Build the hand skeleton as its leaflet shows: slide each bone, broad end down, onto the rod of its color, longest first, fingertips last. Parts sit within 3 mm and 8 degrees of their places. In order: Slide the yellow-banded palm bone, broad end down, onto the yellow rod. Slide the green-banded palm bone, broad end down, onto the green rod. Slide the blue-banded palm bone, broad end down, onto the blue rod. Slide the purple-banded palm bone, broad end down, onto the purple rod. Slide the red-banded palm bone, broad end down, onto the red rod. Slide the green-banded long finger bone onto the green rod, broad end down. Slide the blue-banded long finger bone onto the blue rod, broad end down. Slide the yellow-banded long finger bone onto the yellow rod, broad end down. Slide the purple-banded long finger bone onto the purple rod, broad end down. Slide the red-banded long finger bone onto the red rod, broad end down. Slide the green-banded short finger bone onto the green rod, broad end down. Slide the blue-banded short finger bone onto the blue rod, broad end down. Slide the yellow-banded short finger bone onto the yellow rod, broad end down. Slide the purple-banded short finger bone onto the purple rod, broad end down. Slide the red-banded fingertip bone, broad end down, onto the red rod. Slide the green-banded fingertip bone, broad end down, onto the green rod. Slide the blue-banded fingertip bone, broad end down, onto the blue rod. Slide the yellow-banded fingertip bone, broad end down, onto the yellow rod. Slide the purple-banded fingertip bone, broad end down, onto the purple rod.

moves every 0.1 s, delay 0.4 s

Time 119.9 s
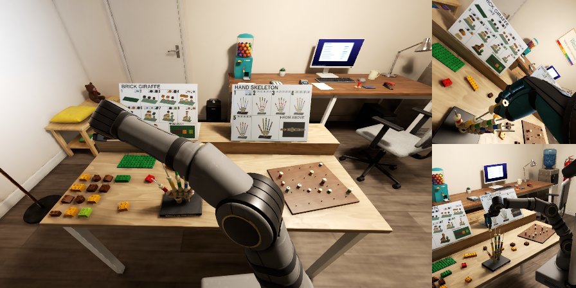C538 R454589356504600503524496597005t513530604i520545605m505549605e514559288

R506540501
R506537501
R505527501
R503518501
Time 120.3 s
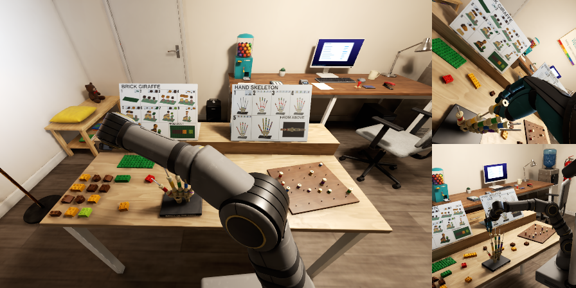C538 R455597356505600503524496597005t513530604i520545605m505549605e516559287

hold
hold
hold
R501500500
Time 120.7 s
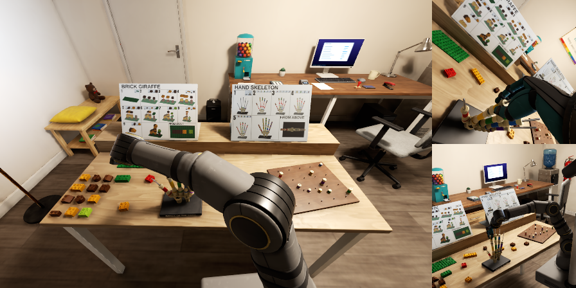C538 R456609356505600503524496597005t512529604i520545605m505549605e517558287

Rt501507499
hold
Rt501505499m500497499
Rt500502499i500499500m500499500
Rt499499499i500501500m500501500
Rt499498500i500501500
Rt500498500i500502500m500502500
Rt500497500i500503500m500503500
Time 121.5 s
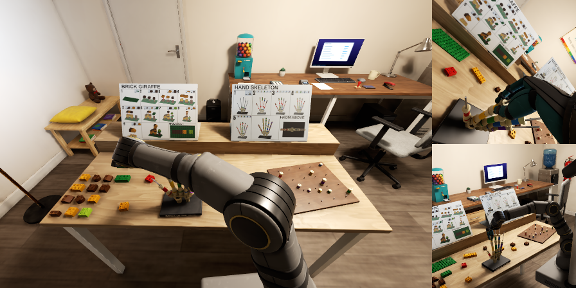C538 R456611356505600503524496597005t513529605i521545605m505549605e517558287

Rt500495500i500508500m500506500
Ri500509500
hold
hold
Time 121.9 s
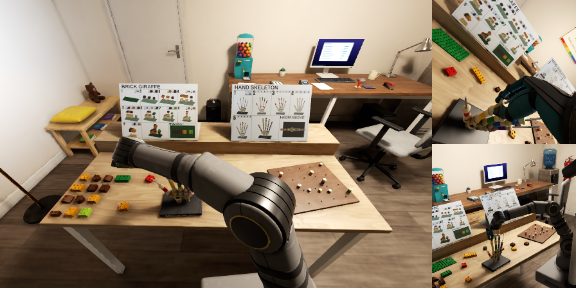C538 R456611356505600503524496597009t512527605i521547605m505551605e517558287

hold
hold
R501498501t500498500i499502500m500502500
R500490501
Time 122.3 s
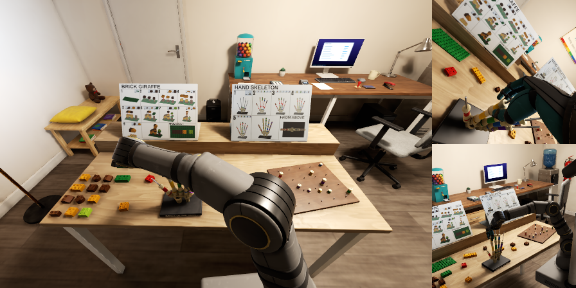C538 R456611356505600503524496597020t512523605i521555605m505556605e517558287

R499478500
R496460500i500501500
R498446500500501500500
R512446502500502501500
R532456504500503501500
R552476507500505501500
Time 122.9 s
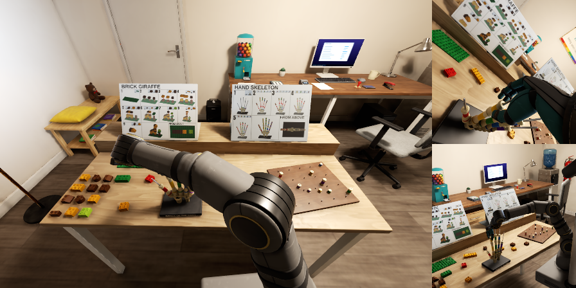C538 R456607356505600503524496597024t512521605i520558605m505558605e517558287

R563493508501505501500
R568507508501506501500
R569513508501506502500
R569517509500506502500
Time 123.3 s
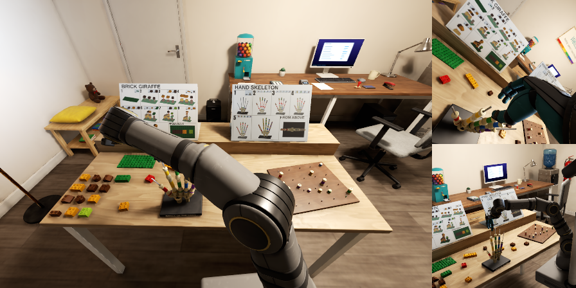C538 R458589355504600503525496597024t512521605i520558605m505558605e519555282

R568519509500507502500
R568521509500507502500
R567522508500507502500
R567522508500507502500
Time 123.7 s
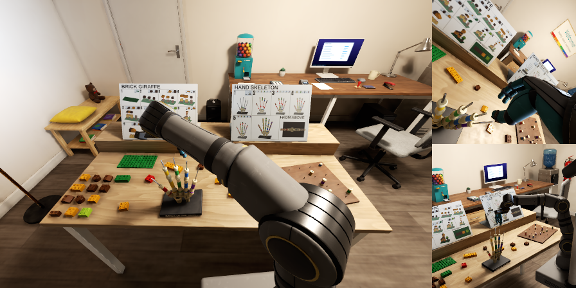C538 R481591359503600504531495595024t512521605i520558605m505558605e529552275

R567522508500507501500
R567523508501507501500
R567523508501507501500
R566524508501507502500
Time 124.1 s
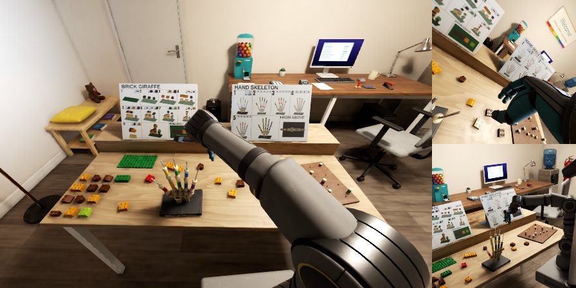C538 R503598361500600504539496592024t512521605i520558605m505558605e535550266

R566523509501508502500
R566523509501508502500
R566523508500508502500
R567523508500507502500
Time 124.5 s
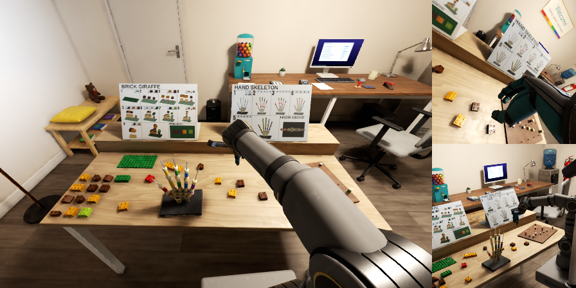C538 R529607364498600505547496588024t512521605i520558605m505558605e538550261

R567524508501507502500
R567523508501507502500
R566523508501507501500
R566523508501507501500
